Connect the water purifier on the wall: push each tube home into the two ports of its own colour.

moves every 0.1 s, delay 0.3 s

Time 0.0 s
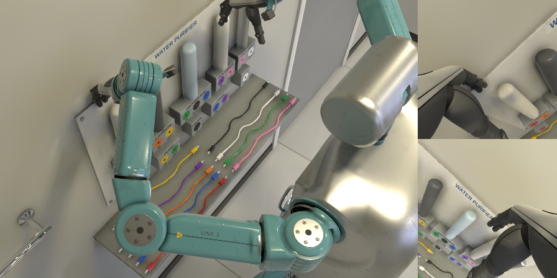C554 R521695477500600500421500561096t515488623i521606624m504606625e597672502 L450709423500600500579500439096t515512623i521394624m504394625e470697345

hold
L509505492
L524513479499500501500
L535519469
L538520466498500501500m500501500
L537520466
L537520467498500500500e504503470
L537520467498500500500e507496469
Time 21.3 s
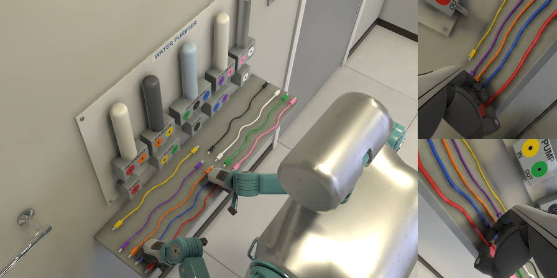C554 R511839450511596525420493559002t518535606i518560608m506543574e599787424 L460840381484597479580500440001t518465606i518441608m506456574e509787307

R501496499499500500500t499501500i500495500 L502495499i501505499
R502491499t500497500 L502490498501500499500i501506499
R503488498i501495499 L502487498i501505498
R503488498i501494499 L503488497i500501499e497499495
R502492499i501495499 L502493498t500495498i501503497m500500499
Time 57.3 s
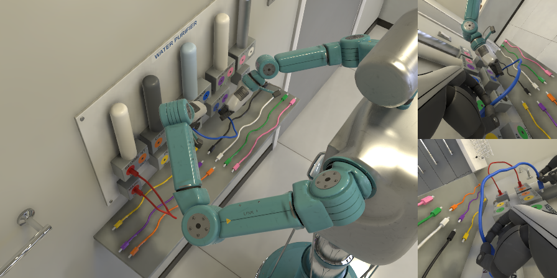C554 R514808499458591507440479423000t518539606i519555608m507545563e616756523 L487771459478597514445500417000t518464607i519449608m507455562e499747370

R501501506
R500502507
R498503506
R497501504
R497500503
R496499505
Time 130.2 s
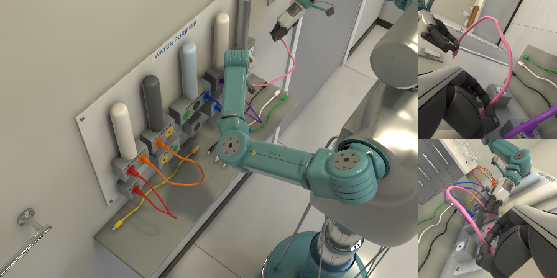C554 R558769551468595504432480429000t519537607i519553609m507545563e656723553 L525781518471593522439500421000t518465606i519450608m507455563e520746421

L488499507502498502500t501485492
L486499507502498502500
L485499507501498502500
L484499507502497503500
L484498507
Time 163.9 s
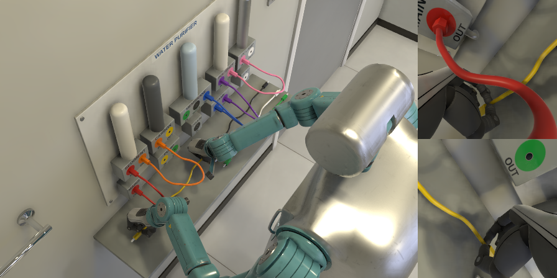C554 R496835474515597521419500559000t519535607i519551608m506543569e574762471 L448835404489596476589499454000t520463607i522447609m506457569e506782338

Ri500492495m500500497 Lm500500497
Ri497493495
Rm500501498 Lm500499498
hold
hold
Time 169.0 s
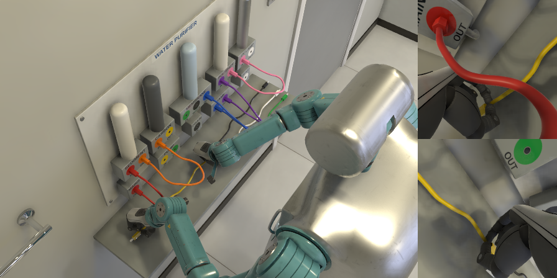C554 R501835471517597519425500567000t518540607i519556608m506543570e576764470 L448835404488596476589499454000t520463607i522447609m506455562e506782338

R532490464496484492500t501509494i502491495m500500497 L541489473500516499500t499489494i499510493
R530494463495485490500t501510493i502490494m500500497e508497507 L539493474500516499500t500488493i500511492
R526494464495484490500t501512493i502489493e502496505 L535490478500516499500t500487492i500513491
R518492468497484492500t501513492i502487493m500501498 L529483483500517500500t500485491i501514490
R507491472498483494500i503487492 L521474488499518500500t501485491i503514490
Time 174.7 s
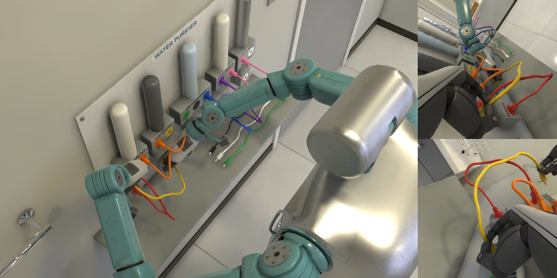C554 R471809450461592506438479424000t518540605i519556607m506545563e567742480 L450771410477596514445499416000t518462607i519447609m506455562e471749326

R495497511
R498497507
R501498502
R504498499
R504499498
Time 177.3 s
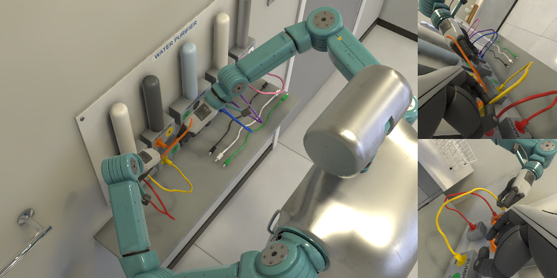C554 R487775453467594506434482427007t518531606i518563608m506544575e579709494 L459772422477596515443500418000t518462607i519447609m506455562e472751332

R526499542498500499500 L532503538502502501500
R525499542m501500500 L529504536501502501500
R526498542499501499500 L528504535501502501500
R523498535499501499500 L518509527501501501500
R516498525e512498501 L504515519
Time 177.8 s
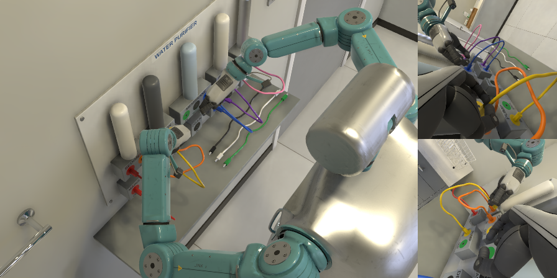C554 R502771476467594504433480428007t518531606i518563608m506543574e601715501 L477773443475595519440500420000t518462607i519447609m506455562e477753349

R507499513e505497501 L494519512
L492518510
L496511507
hold
hold
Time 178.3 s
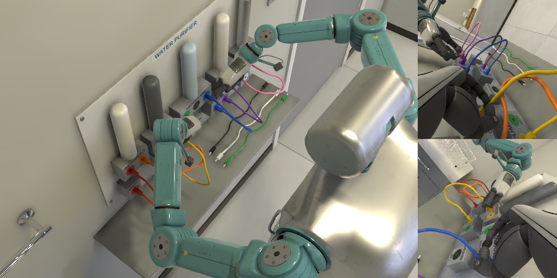C554 R511770490468595503433479429007t518531606i518563608m507543574e611717502 L481780454474594520439500420000t518462607i519447609m506455562e481755360

hold
hold
hold
hold
L496501498
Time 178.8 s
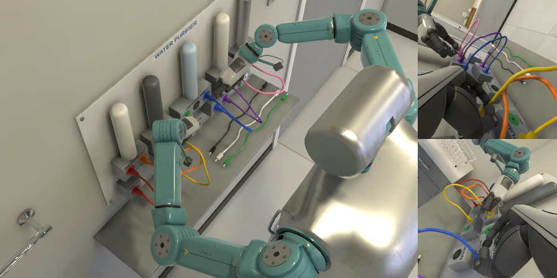C554 R511770490468595504433480429007t518531606i518563608m507543574e611717502 L481782455474594520439500420000t518462607i519447609m506455562e482755361

L493502496
L492503496
L493502498
L495501500
L496500502
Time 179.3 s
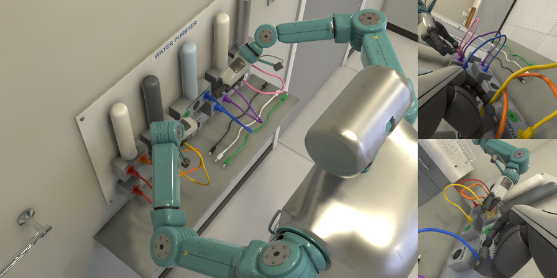C554 R511770490468595504433480429007t518531606i518563608m507543574e611717502 L479782454474594520439500420000t518462607i519447609m506455562e481755360

L497498504t500492496
L497496506t500490495i502510494
L496496507t500489494i502511493
L495496507t501488493i503512492
L496497505t501486492i503513491
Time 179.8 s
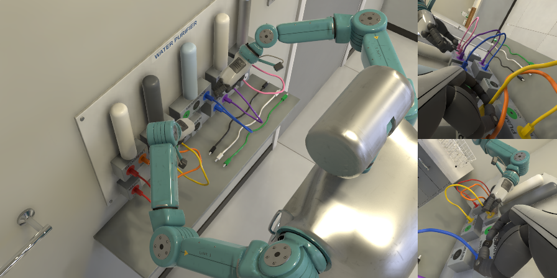C554 R511770490468595504433480429007t518531606i518563608m507543574e611717502 L478782455474594520439500421000t519462607i519447608m506455562e481755360

Lt501485491i503514490
hold
hold
L493499504500499499500i503514491
L490499505499498498500
L488498506498497498500
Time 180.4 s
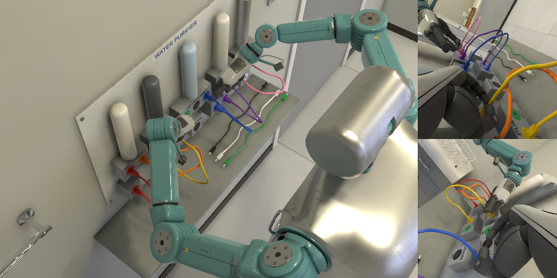C554 R511770490468595504433480429007t518531606i518563608m507543574e611717502 L478781456474594520439500421000t519462606i519447608m506455562e481753362

L486499507498497498500
L486499507498497497500
L485498506499497498500
L484498506500497499500
hold
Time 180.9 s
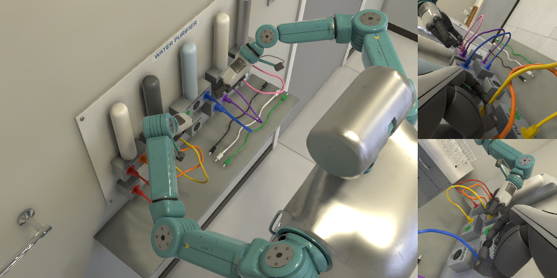C554 R512769490467594504433480429007t518531606i518563608m507543574e611717502 L477781457478596516441500419000t519462606i519448608m506455562e482752364

hold
L489498504
L494499502
L499499500
L502499498
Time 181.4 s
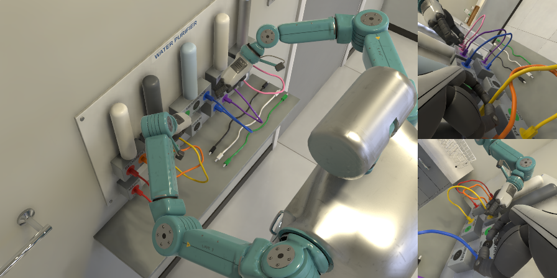C554 R512769489467594504433480429007t518531606i518563608m507543574e611717502 L477781457480597515442501418000t519462606i519447608m506455562e482751365

L503500498
hold
Lt501487492i503513491
Lt501485491i503514490
hold
R505500496t500501500i500499499 Lt501487492i503512491m500500501
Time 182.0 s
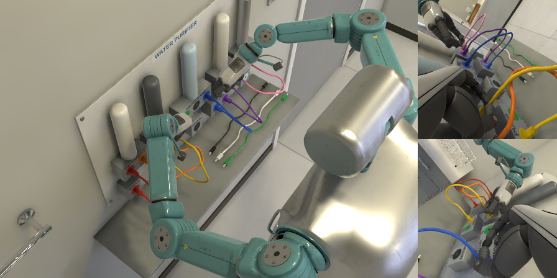C554 R511770490468595503433480429007t518531606i518563608m507543574e610717502 L477781457479597515444501417000t519462606i519447608m506455562e482752364

R512499491 L501499500t500495496i501504496m500501505
R517499487i500499500 Lt499503499i499494499m500501509
R518499486 L501500500t499507501i499490500m500501507
R518499486 L502497499t499507501i499490500
R519499486 L503493498i499494500m500500502
R518499486 L506489495t500501500i500499500m500500502
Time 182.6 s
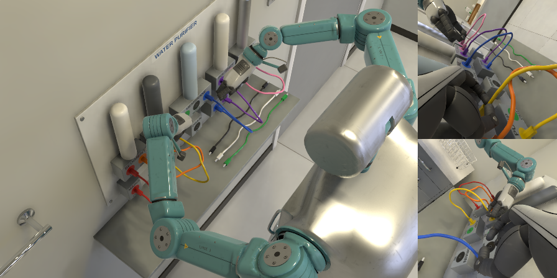C554 R515770487468595504433480429006t518532606i518562607m507543574e615716501 L477781457479597515444501417000t518463606i519446608m506456567e482752364

R518499486 L510487492i500502500m500500504
R518499486 L518489486m500500502
R518499486 L528494479t500499500m500500502
R518499486e517496496 L535497473
R518499486e517494496 L538498471
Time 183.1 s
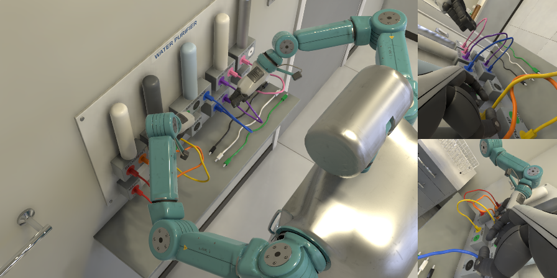C554 R525769479468595504432480429006t518532606i518562608m507543574e625716500 L480777455479597515443501418007t518469607i518437608m507456572e481752362

R518499486e517497495 L538499471
R518499486 L538500471
R518499486 L538498471
R518499486 L538498471
R515499489 L529499477
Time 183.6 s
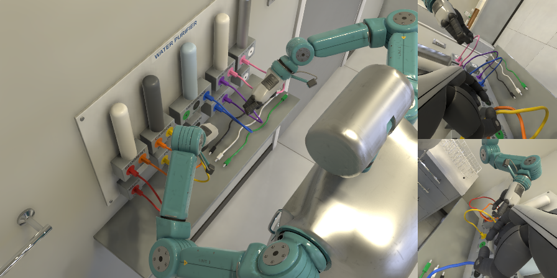C554 R534769472467594504433480429006t518532606i518562608m507543574e634714498 L497775441479596515444501417005t518468607i518438608m507457574e481759353

L515500488
hold
R499501500
hold
B500499500
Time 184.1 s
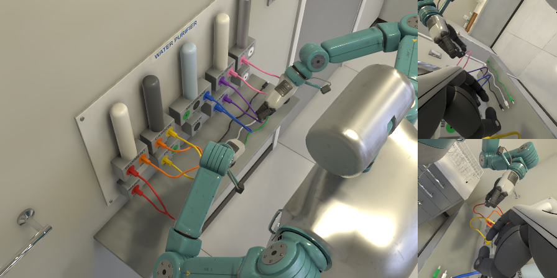C554 R542768466467594504433480429006t518532606i518562608m507543574e641715495 L513774429479597515444501417005t518468607i518438608m507457574e483763347

B500491500
R500500501 B500477500
B500462500
B500451500
B500446500
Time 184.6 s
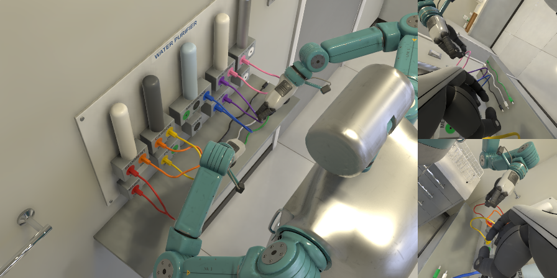C554 R542768467468595504433480429006t518532606i518562608m507543574e642715496 L514774430479597515443501418005t518468607i518438608m507457574e484763348

B501448500
B501456500
B500469500
B500485500
hold
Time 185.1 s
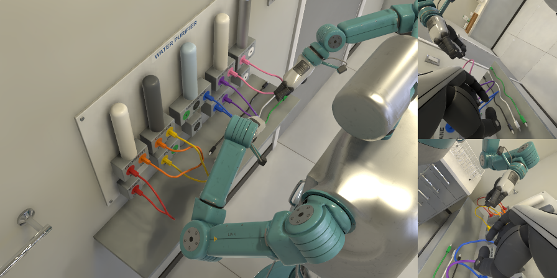C554 R558768488468595503433479429006t518532606i518562608m507543574e657715517 L530774451479597515443500418005t518468607i518438608m507457574e499763368

hold
hold
hold
hold
hold
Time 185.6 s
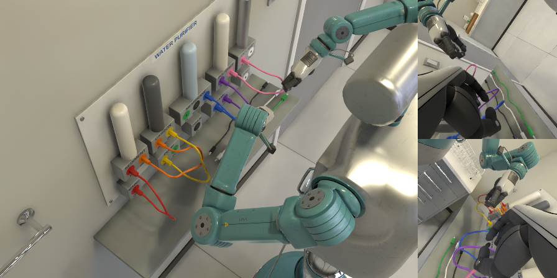C554 R563768494468595504433480429006t518532606i518562608m507543574e662715524 L534774457479597515443501418005t518468607i518438608m507457574e504763375

hold
R503510507500507499500 L497515500500492500500
R508520515500515498500 L495531500500485500500
R511524518500518497500 L494538500500482500500
R510523517500518497500 L493537499500481500500
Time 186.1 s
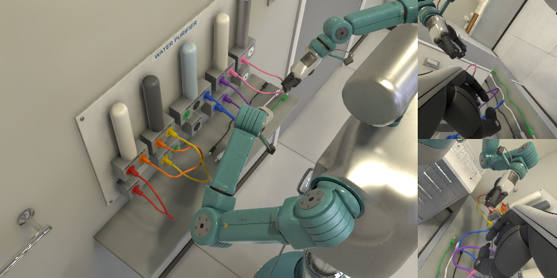C554 R563768494468595504433480429006t518532606i518562608m507543574e662715523 L534774457479597515443501418005t518468607i518438608m507457574e504763375

R509523517501518497500 L492537499500481500500
R510523517501518497500 L492537500500481501500
R510523518500519498500 L494535500500481501500
R510523518500519498500 L495532500500481500500
R509523517501518497500 L495529500501482500500
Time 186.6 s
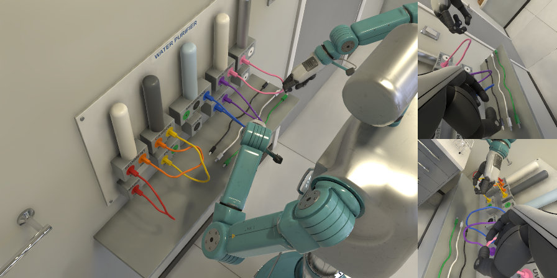C554 R568780503475596512414484452006t518532606i518562608m507543574e667716521 L531792457476597507472500404005t518468607i518438608m507457574e512772368

R509524518501518497500 L495527500500482501500
R509524518501519497500 L495525500500481501500
R510523518500519497500 L495522500500481500500
R510523518500518497500 L496519500500481500500
R510525518500518497500 L496517501500481500500
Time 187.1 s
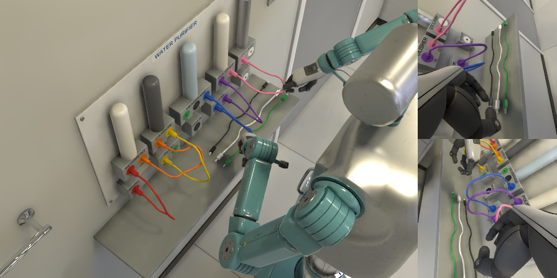C554 R573792513485597520402488483006t518532606i518562608m507543574e669718520 L527809456474597499505500400005t518468607i518438608m507457574e523779365

R510527520501518498500 L496517501500482500500
R510528522501519498500 L496517501500482501500
R511530523500519497500 L496516501500481501500
R512533525500518497500 L496516500500481500500
R512535527500518497500e483512505 L496516500500481500500
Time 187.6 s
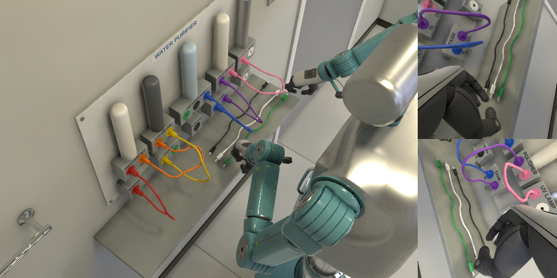C554 R579806523497597523402493516006t518532606i518562608m507543574e665722521 L525820456477597490539500408005t518468607i518438608m507457574e533784368

R512536528501518497500e481513505 L497517501500482500500
R512536529501518497500 L497517501500482500500
R513534526500517497500 L496515500500483501500
R508521516500511498500 L498509500500489501500
hold
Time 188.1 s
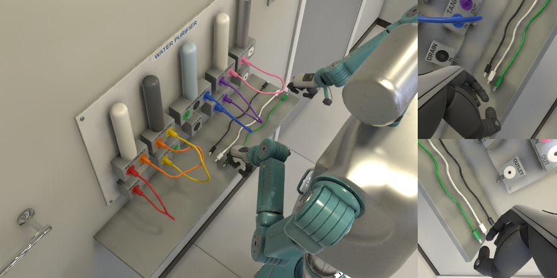C554 R586823536510597522412498548006t518532606i518562608m507543574e657729524 L524828456481597482568500427005t518468607i518438608m507457574e542786374

R500500500
hold
hold
R480501499503500503500 L497501520503500503500e487492517
R461502497505499506500 L493502539505500506500e478484534
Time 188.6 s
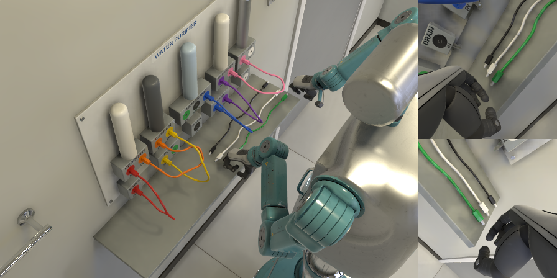C554 R589832543516597520421500561006t518532606i518562608m507543574e652734524 L523832456484597479579500439005t518468607i518438608m507457574e546786378

R456503496505499507500 L491503543505501506500e480480539
R465505498504499506500 L493505534504501505500e488482532
R479508498 L497507520503500503500e493487521
R492511498 L500510508502500501500e497493510
R498513499 L500513502e498497504
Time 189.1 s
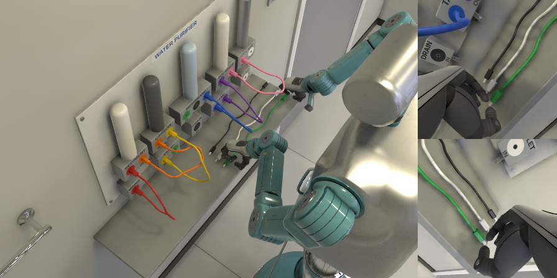C554 R577833543510596525421492561006t518532606i518562608m507543574e645738524 L520834469478596484579508439005t518468607i518438608m507457574e540780389

R500513500 L500513500e499498503
R500508500 L500508500
L500502500
R500501500501500500500
hold
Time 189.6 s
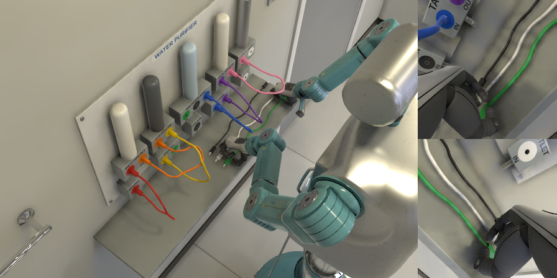C554 R571839542507596527421489560006t518532606i518562608m507543574e639744523 L519839474475596487578512439005t518468607i518438608m507457574e538776395

hold
R500500500
Rt500500501
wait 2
R500501501498500497500t500504500i500495500 L499501500498500498500t500496500i500505500
R499502501496500495500 L499501501495500495500e495494507
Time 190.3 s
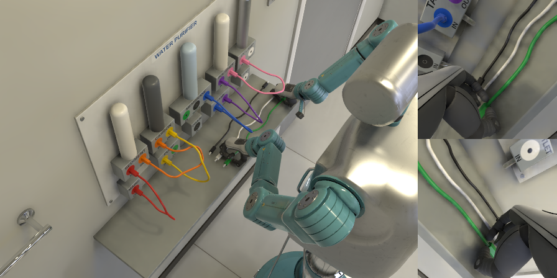C554 R571839542507596528421488560005t517532606i518562608m507543574e638744523 L519839474475596487578512439005t517468607i518438608m507457574e538776395

R498502501496500493500t500504500i501495500 L499501501494500494500i501505500
R498501501496500493500i501495500 L498501501494500494500t500502499i500501499e494492509
R499501500497500496500i500495500 L499501501t501498498i501504498m500500499
R500500500t500497500i500495500 L500500500t501495497i501506497m500500497e494495503
R502496499i501495499 L502495499e492497500
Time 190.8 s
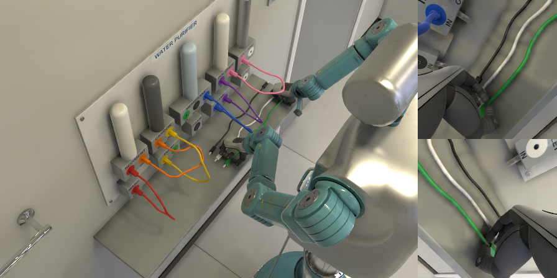C554 R571840542514596523420497560000t517536607i519557608m507543574e636743524 L519840474481596481579503438000t518465607i518443608m507457574e537774397

R504492498i501495499 L502490499t500498499i500502499m500500497e490498497
R503488498499500500500i501495498 L502488498501500499500t500497499i501503499m500500497e490498496
R502488498i500497499 L502488498m500500497e491497497
R502492499t500505498i500496498m500500499 L502492498t500496498i501504498m500500497e494498498
Rm500500497 Lt500495498i501505498m500500497
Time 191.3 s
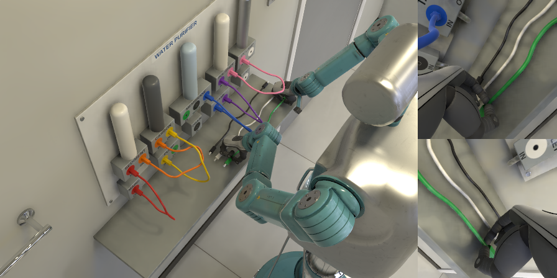C554 R572837542516596521420500560000t518533607i519552608m507543574e636741524 L520837474483596479579501438000t518463605i519446607m507457571e533772399

Lm500500497
Rt500506498i501496497m500500497 Lt500495498i500505498m500500497
Rt500506497i501495496m500500497 Lt500494498m500500497
Rt500507497i501494496m500500497 Li500506497m500499498
Rm500500497 Lm500499498
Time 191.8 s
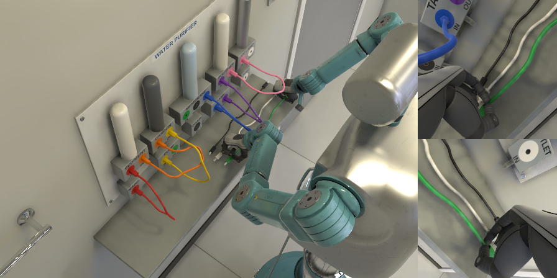C554 R572835541516597520420501560000t518534607i519551608m507544572e638739525 L520835473484597480579500438000t519463606i520446607m507456566e531772398

R499500500t500507497i502493496m500500497
Rt500508496m500500497e507509496 Lm500499499
Ri501492495m500500497e513514493
Ri497493495m500500497e514515492
Ri496494496e513514492
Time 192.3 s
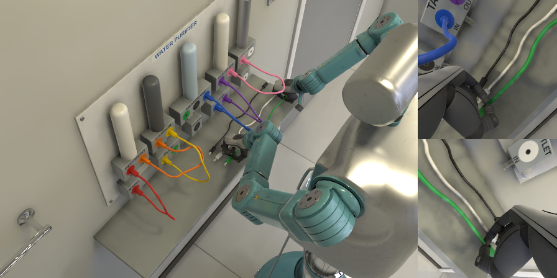C554 R572835541516597521420500560000t519535607i521551608m507544567e638739525 L520835473484597480579500438000t518463606i519446608m507455563e531772398

Rm500501498e513515491
Re512515490
Ri501493496e511515490
Re510515489
R500500500e510516488
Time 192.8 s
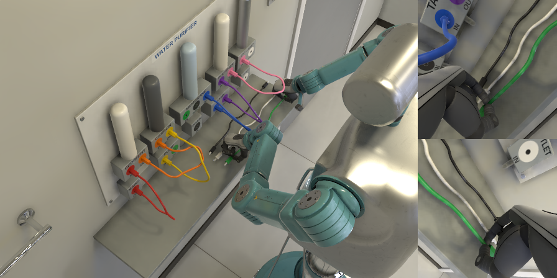C554 R572835541516597520420501560000t518535606i519551608m507544564e645747521 L520835473484597480579500438000t518462606i519446608m507455562e531772398

Re509517486
Ri501492495e509518485
R500500500501500501500t500508496e508518484
Re507519483
Rt500509496e505520481
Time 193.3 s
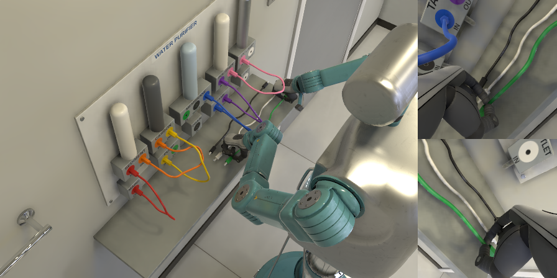C554 R572835541516597520420501560000t518535607i520551608m507545563e650755515 L520835473484597480579500438000t518462606i519446608m507455562e531772398

Rt500507497i499493496e503520480
Re502515484
R501500501
Ri499493495
hold
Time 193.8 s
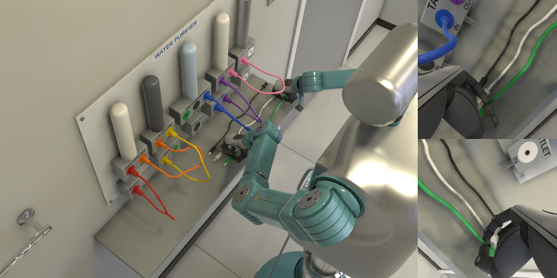C554 R572835541515597521420500560000t519535607i522551608m507545563e653765506 L520835473484597480579500438000t518462606i519446608m507455562e531772398

hold
hold
Ri496494496
hold
R501498493500497500500 L502498496500503500500
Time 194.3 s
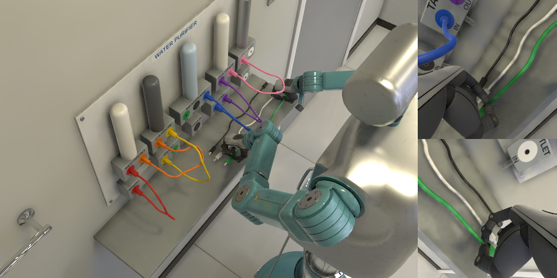C554 R572835541515597521420500560000t519535607i524551608m507545563e653766504 L520835473484597480579500438000t518462606i519446608m507455562e531772398

R504494478500490501500i501493495 L506494486500510500500
R507491466501484502500 L510491477500515500500
R508489462501482503500 L511490474500517500500t500493496i501507496
R509490462501482503500t500508496i502492495 L512490474500518500500t501491496i502508496
R508491463500481503500t500510495i502491494 L511490475499518500500t501490495i502509495
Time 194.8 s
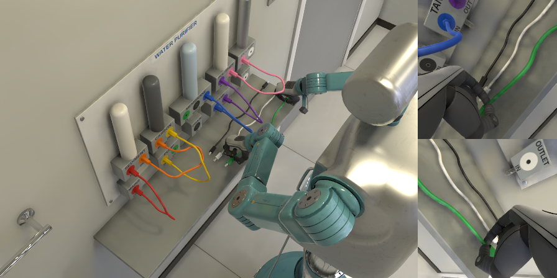C554 R573833536512597523415499552000t518535607i519551608m507545563e656765504 L522833470482597482573501431000t518462606i519446608m507455562e528773394

R508491462500481503500t500511494i502490493 L511491475499517500500t501489494i502511494
R508490462501482503500t501513493i503488492 L512491475500517499500t501487492i501512492
R507490462501483503500 L511490474500517499500t500486492i500513492e480492473
R505490462501483503500t501513493 L508488474499517500500
R499490462500483502500t501514492i503487491 L503484474499516500500
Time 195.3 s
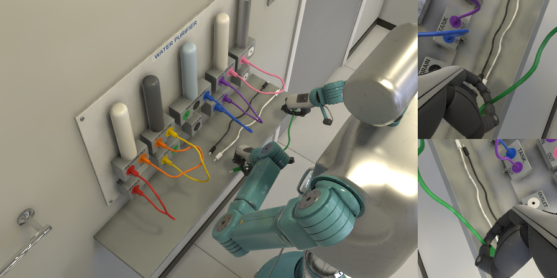C554 R577828516498596526403493521000t518535606i519551608m507545563e668757504 L528828456477597488547501412000t519462606i521447608m507455562e518774377

R491491462500485502500 L497480473500514500500i503513491
R483491461500487502500 L489476472500512500500
R476491460501488502500 L483473472499511500500
R471490460501489502500t501515492 L480470471499511499500
R470491460500489502500i503486490 L478469471500511499500e477462462
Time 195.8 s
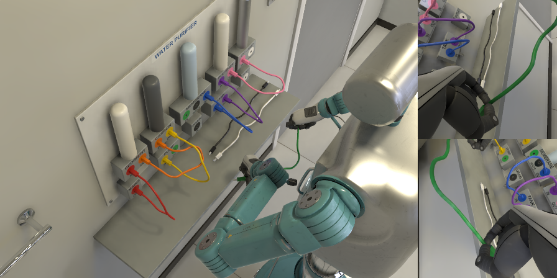C554 R576823496486596526401488492000t518535606i519551608m507545563e672753505 L529819442474597496520501402000t518462606i519447608m507455562e507768361

R470491459500489501500 L478468471500510500500
R470491459500489501500 L478468471499510500500
R470490459500489502500 L478468471499510500500
R470491460500489502500 L478469470500510500500
R470491459500489502500 L478469470500510500500
